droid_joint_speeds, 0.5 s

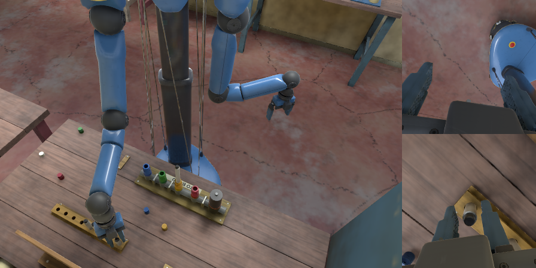R joints 5 27 60 7 -73 -28, 645 -239 63, 24 10 -96, 37 -93 0, 33. L joints 85 -9 122 0 -113 -70, 105 500 142, 0 0 -100, 26 -97 0, 94. Torso joints 835. Base. Camera 981 23 1135, -61 7 -79, 7 100 3

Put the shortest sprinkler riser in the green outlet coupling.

[0.00, 0.02, -0.07, -0.01, 0.05, 0.01, 0.65, 0.00, 0.00, 0.00, 0.00, 0.00, 0.00, 0.00, 0.000, 0.000, 0.000, 0.000]
